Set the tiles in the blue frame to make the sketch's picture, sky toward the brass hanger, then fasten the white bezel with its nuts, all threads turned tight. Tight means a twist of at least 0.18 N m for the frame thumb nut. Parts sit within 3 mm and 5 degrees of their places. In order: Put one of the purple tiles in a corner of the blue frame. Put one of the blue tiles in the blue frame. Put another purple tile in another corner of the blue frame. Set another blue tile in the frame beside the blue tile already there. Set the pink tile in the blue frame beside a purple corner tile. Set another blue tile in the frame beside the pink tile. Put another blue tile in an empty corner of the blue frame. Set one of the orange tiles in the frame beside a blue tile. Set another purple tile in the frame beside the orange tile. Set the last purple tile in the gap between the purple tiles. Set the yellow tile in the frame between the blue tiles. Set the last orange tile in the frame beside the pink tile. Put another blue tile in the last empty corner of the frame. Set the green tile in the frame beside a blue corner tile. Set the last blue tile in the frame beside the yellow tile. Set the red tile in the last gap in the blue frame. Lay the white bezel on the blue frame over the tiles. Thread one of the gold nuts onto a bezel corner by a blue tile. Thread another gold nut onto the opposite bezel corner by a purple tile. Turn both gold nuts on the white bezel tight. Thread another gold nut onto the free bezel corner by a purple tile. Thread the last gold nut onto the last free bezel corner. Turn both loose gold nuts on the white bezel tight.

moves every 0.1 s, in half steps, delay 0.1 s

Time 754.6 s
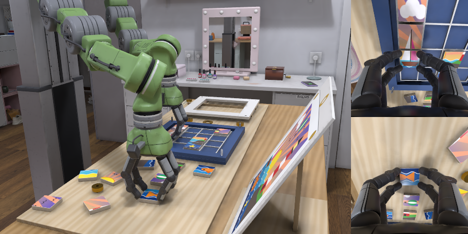C516 R484591425500600500404500528031t518477646i518525646m482524646r482476646e440510487 L491588510500600500593500464029t518522646i518477646m482477646r482524646e459524581

Rt500506499i500490498m500490498r500509498 L500486503t500506501i500494501m500494501
R499500504t500505499i500490498m500490498r500510498 L501470504t500502500i500497500m500497500
R497494506t500506498i500488497m500489497r500512497 L507448518499492501500i500499500m500499500
R497486506i500487496m500487496r500513496 L515430539499482501500t500499500
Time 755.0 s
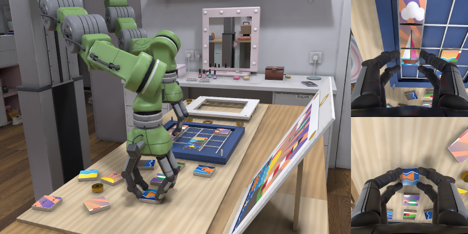C516 R484591425500600500404500528028t518479646i518523646m482523646r482476646e440510487 L492582511500600500594500465040t518528646i518472646m482472646r482528647e459524582

R499470504t500508497i500486495m500486495r500515495 L528420577500474500500
R499456507t500509497i500484495m500485495r500516495 L538424607503468500500
R497456523500502500500i500483494m500484494r500517494 L544452627501464501500
R498462545t500511496i500482494m500482494r500519494 L548482634501462501500
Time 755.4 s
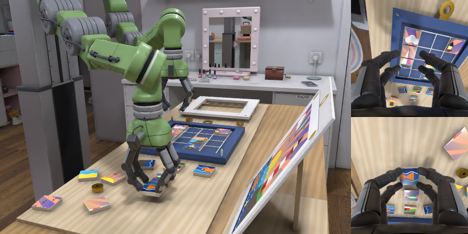C516 R485585427501600500404501528028t518479646i518523646m482523646r482476646e439512489 L500568531500600498599499487039t518527647i518472646m482472646r482528647e460528595

R500466575500504500500i500481493m500481493r500520493 L551498637504462501500
R501470602t500512495i500479492m500480492r500521492 L553500635504464501500
R503482620501504501500m500480493 L551500634503464500500
R504492627501504501500t500512496i500480493r500521493 L551500634503464500500
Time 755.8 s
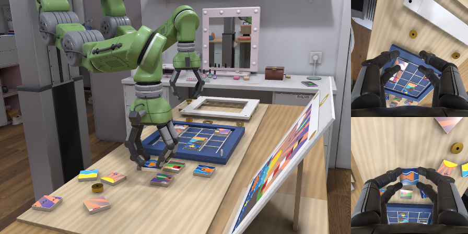C516 R485579446501600499405501531028t518479646i518523646m482523646r482476646e434523505 L510568558500600499599500513039t518527647i518472646m482472646r482528647e459532611

R505498630501504501500 L550500635503464500500
R505500630501504501500 L550502635501464501500
R506502629503504503500 L551502634501464501500
R506506629503504503500 L551500634503464500500
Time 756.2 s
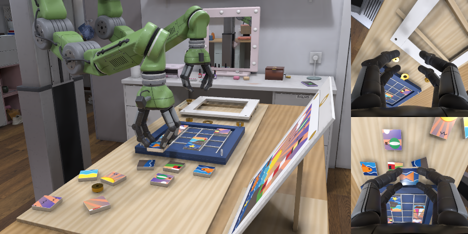C516 R486578473501600499406501533028t518479646i518522646m482522646r482476647e427531522 L521568586500600498592501538039t518527647i518472646m482472646r482528647e459533623

R504518624503504500500t500511496i500482493m500482493r500520493 L553500635503462500500
R503526615503504500500m500483494 L551500637503462500500
R503524586i500482494r500519494 L550500635503464500500
R502518555501502501500 L551500634503464500500
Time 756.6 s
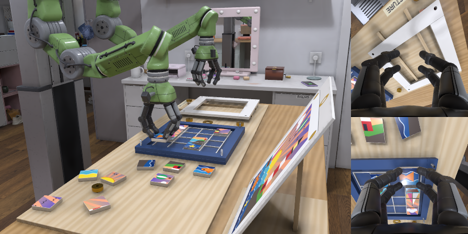C516 R487582496501600499407501536028t518479646i518522646m482522646r482476646e421536533 L532568614500600499579501561039t518527647i518472646m482472646r482528647e462532631

R500510525 L551500634503464500500
R500502508 L550500632501464499500
R499500501 L547500627501464499500
L543498617503464500500
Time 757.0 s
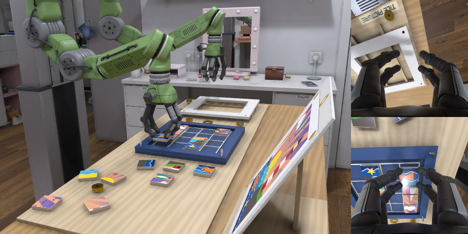C516 R487584499500600500407500537028t518479646i518522646m482522646r482476647e420537534 L543568641499600499560501580039t518527647i518472646m482472646r482528647e470532640

L531498592503468500500
L519498561503476497500
L507498530503486497500
hold
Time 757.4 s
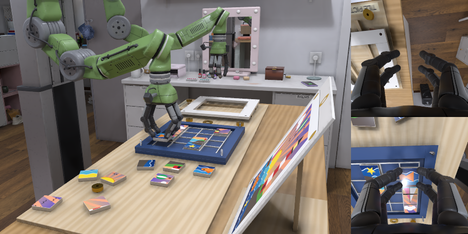C516 R487584499500600500407500537028t518479646i518522646m482522646r482476647e420537534 L548568655500600499545501589039t518527647i518472646m482472646r482528647e476531645

Le491456497
Le491456497
Le491456497
hold
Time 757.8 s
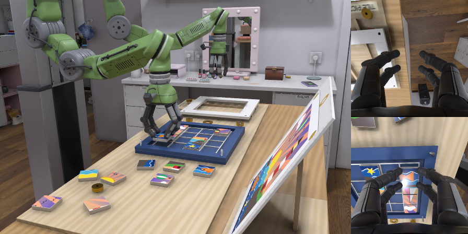C516 R487584499500600500407500537028t518479646i518522646m482522646r482476647e420537534 L548568655500600500545500589039t518527647i518472646m482472646r482528647e476531645

hold
R499500499
hold
hold
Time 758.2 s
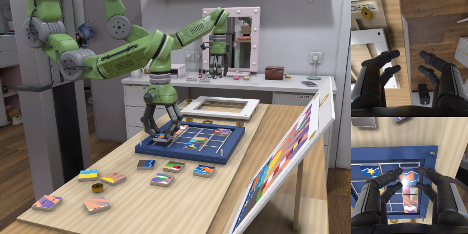C516 R487584499500600500407500537028t518479646i518522646m482522646r482476647e420537534 L548568655500600500545500589039t518527647i518472646m482472646r482528647e476531645

hold
R496502499
R494506497
R494512497
R496514499
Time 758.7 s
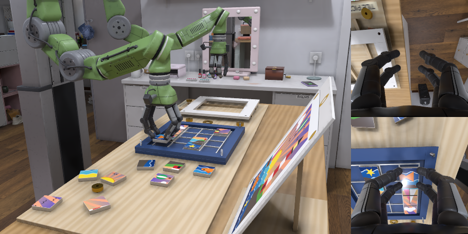C516 R487585499500600500407500537028t518479646i518522646m482522646r482476647e420537534 L548568655500600500545500589039t518527647i518472646m482472646r482528647e476531645

R497514500
R497514500t500510496i500483494m500484494r500518494
Rt500506498i500488496m500489496r500513496
R497504500t500499500i500498499m500498499r500504499
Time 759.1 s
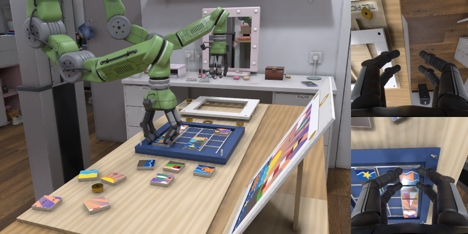C516 R487588499500600500407500537028t518479646i518522646m482522646r482476646e419538534 L548568655500600500545500589039t518527647i518472646m482472646r482528647e476531645

Rt500495500i500504500m500504500r500498500
R499498499t500494500i500505500m500505500r500497500
R499488499t500495501i500506501m500506501r500496501
R497476497t500497501r500496501
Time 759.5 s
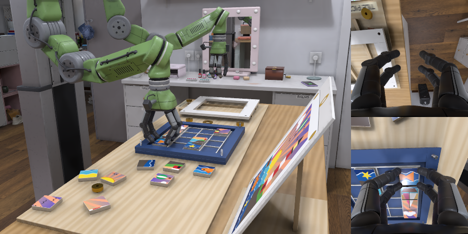C516 R487588498500600500407500537036t518474646i518526646m482526646r482474646e420538534 L548568655500600500545500589039t518527647i518472646m482472646r482528647e476531645

R490470485500504500500t500497500i500504500m500504500r500496500
R483468466500512500500i500502500m500502500
R472468434500518500500t500498500
R462472407500522500500
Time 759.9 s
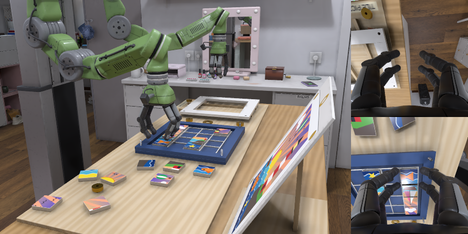C516 R485582493500600500409500542043t518471646i518530647m482530647r482470647e420535532 L548568655500600500545500589039t518527647i518472646m482472646r482528647e476531645

R456482390500524500500
R452494383500526500500 L499498499
R452498380500526500500
R452498383499524501500
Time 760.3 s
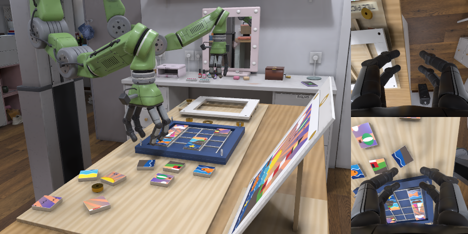C516 R476579470500600501418500557044t518470647i518530647m482530647r482470647e422532521 L548568655500600500545500589039t518527647i518472646m482472646r482528647e476531645

R452498383499524501500
R452498383497524500500
R452500383497524500500
R453504385497524500500
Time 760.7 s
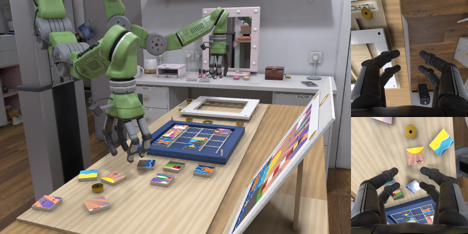C516 R466579445500600501429499571044t518470647i518530647m482530647r482470647e423528506 L548568655500600500545500589039t518527647i518472646m482472646r482528647e476531645

R455512389497524500500
R458522397497524500500
R469520423497522500500
R481514451496516499500
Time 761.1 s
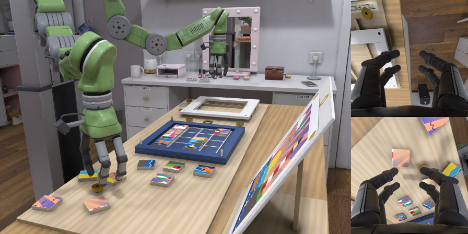C516 R457583422499600501443498582044t518470647i518530647m482530647r482470647e424521490 L548568655500600500545500589039t518527647i518472646m482472646r482528647e476531645

R491506477496508499500
R496500496
hold
hold
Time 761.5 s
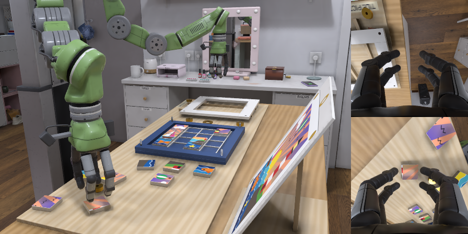C516 R455584417500600500447500585044t518470647i518530647m482530647r482470647e423520488 L548568655500600500545500589039t518527647i518472646m482472646r482528647e476531645

hold
hold
R500498503
R500498503
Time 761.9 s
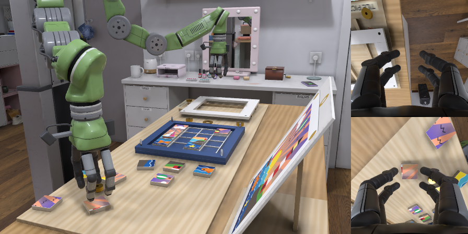C516 R455584418500600500447500585044t518470647i518530647m482530647r482470647e423520488 L548568655500600500545500589039t518527647i518472646m482472646r482528647e476531645

hold
hold
R499518501
R499538501
R497540503
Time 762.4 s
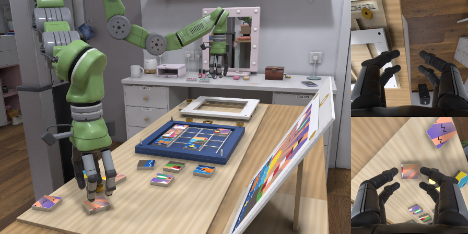C516 R455587418500600500447500585044t518470647i518530647m482530647r482470647e424521488 L548568655500600500545500589039t518527647i518472646m482472646r482528647e476531645

R499524501t500503500i500497500m500497500r500503500
R499512501t500505500i500495500m500495500r500505500
Rt500505500i500495500m500495500
Rt500505500i500501500m500501500r500505500
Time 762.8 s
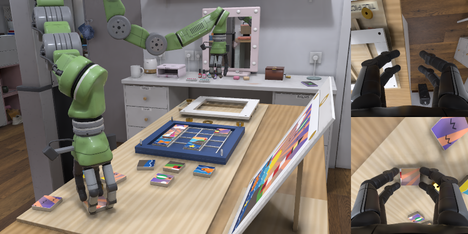C516 R455592418500600500447500585038t518473647i518528647m482528647r482472647e424521488 L548568655500600500545500589039t518527647i518472646m482472646r482528647e476531645

Rt500504499i500494499m500494499r500505499
Rt500506498i500490497m500490497r500509497
Rt500506498i500488497m500488497r500509498
Rt500506499m500490498r500508498
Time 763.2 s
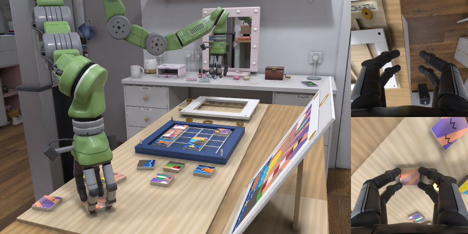C516 R455592418500600500447500585029t518479645i518524646m482524646r482477646e424521488 L548568655500600500545500589039t518527647i518472646m482472646r482528647e476531645

Rt500504499i500491498m500491498r500509498
R499496501t500505499i500490498m500490498r500510498
R499488501i500488497m500488497r500512497
R499472501t500507498i500487496m500487496r500513496
R500458506500498500500t500508497i500486495m500486495r500515495
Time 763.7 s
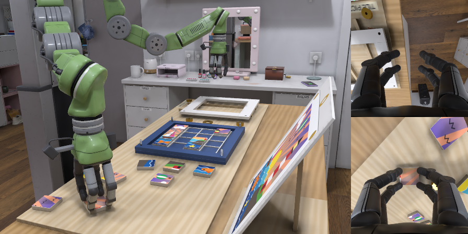C516 R456590418500600500447500585028t518479646i518523646m482523646r482476646e423521488 L548568655500600500545500589039t518527647i518472646m482472646r482528647e476531645

R509456520500494500500t500509497i500485495m500485495r500517495
R520462539500490500500t500510496i500484494m500484494r500518494
R542466569500484500500t500511496i500482494m500482494r500519494
R563470595501480501500t500512496i500481493m500481493r500521493
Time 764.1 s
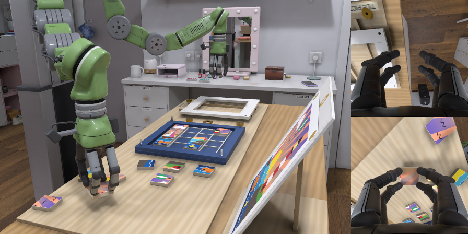C516 R459582423500600499443501582028t518479646i518523646m482523646r482476646e424523494 L548568655500600500545500589039t518527647i518472646m482472646r482528647e476531645

R576482614501478501500t500512495m500480492r500521492
R581492621503478500500m500481493
R581498623503480500500t500512496r500521493
R579498622503480500500
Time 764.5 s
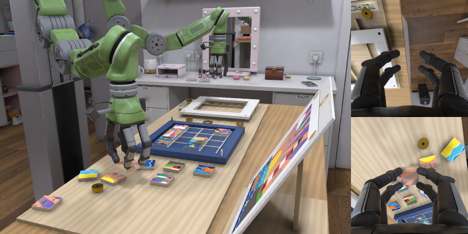C516 R475579446500600499431501572028t518479646i518523646m482523646r482476646e428528509 L548568655500600500545500589039t518527647i518472646m482472646r482528647e476531645

R579500622501478499500
R579500622501478499500
R579500622501478501500
R579500622501478501500
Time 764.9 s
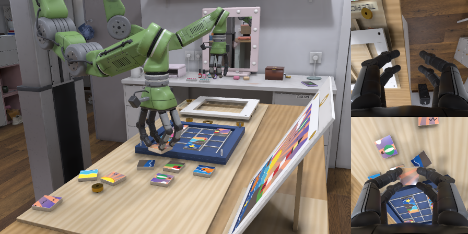C516 R492579472500600499421501561028t518479646i518523646m482522646r482476646e433531520 L548568655500600500545500589039t518527647i518472646m482472646r482528647e476531645

R581500621501478499500t500511496i500482494m500482494r500520493
R579500619501480499500
R575512615501480499500
R568522605501478499500m500483494r500519494
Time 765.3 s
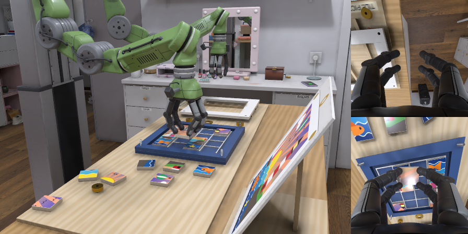C516 R509579497500600499412500548028t518479646i518523646m482522646r482476646e440530529 L548568655500600500545500589039t518527647i518472646m482472646r482528647e476531645

R551524580501482499500i500483494
R533516552503486497500t500510496
R514508525
hold
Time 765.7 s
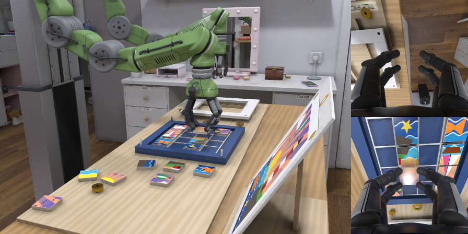C516 R519584513500600500407500537028t518479646i518523646m482522646r482476646e445530533 L548568655500600500545500589039t518527647i518472646m482472646r482528647e476531645

hold
hold
hold
hold
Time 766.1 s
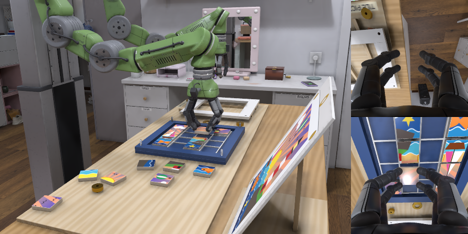C516 R519584513500600500407500537028t518479646i518523646m482522646r482476646e445530533 L548568655500600500545500589039t518527647i518472646m482472646r482528647e476531645

R497498497
hold
hold
R496500499
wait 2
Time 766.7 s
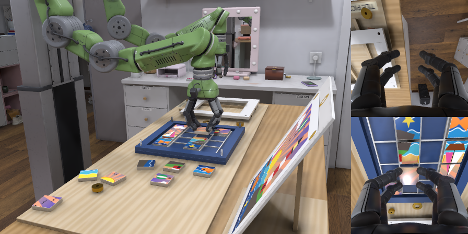C516 R519584512500600500407500537028t518479646i518523646m482522646r482476646e444531533 L548568655500600500545500589039t518527647i518472646m482472646r482528647e476531645

R497502500
R496506501500498500500
R496512501
R497514500
